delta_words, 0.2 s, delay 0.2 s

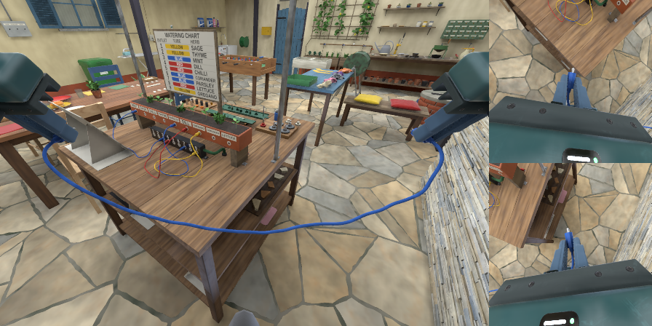R 292 136 272, 0 87 49, 100 0 0, 13. L -288 136 271, -1 87 50, 100 1 1, 13. Base. Head 0 35. Camera 578, 0 58 81, 100 0 0

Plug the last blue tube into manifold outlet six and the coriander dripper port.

R left 1 up 1 near 1 close 13 L left 1 tipaway 0 close 13 B507517493
